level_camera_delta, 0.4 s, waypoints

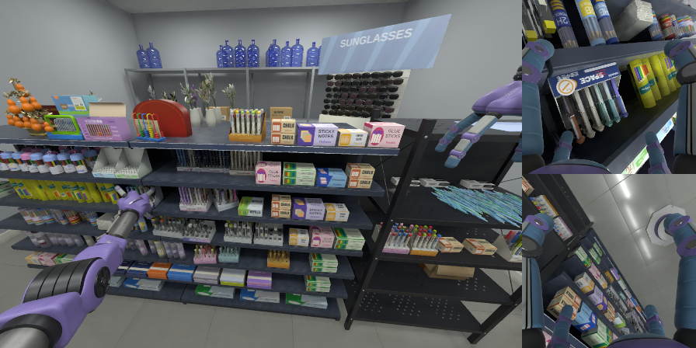R 586 158 423, 0 100 0, -99 0 -16, 195, tips 0 -110 179, 109 0 179, 0 109 179, -109 0 179. L -676 539 774, -60 40 69, -59 36 -72, 195, tips 0 110 179, 110 0 179, 0 -110 179, -110 0 179. Camera 1562, 0 43 90, 100 0 0

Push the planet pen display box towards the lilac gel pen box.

R500500500 L497502495499496500500t500500500i500500500m500500500r501500500
